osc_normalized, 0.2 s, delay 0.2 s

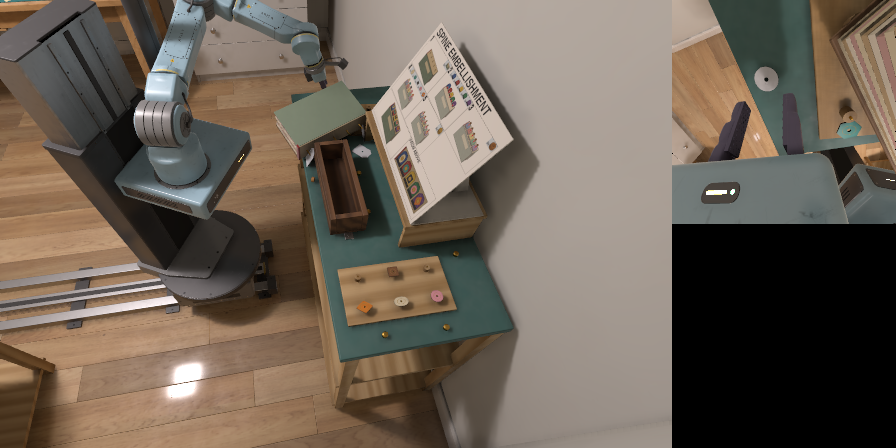R 367 448 843, 31 13 -94, 39 -92 0, 40. Base. Camera 708 -609 1670, -14 54 -83, 95 30 4

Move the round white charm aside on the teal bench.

[0.075, 0.040, -0.084, -0.007, -0.013, 0.001, -0.11, 0.000, 0.000, 0.000]
